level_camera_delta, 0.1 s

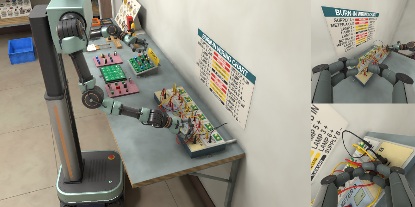R 196 1103 1268, 85 50 14, -26 64 -73, 0, tips 0 -6 129, 12 6 131, -12 -2 128. L -63 874 1756, 82 32 -48, -51 0 -86, 18, tips 0 18 129, 12 -17 130, -12 -17 130. Base. Camera 1197, 0 59 81, 100 0 0

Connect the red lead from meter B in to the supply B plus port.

R498506498498500511500t500515488i500486491m500491494 L501500500500500500500t500500500i500500500m500500500 B500500500
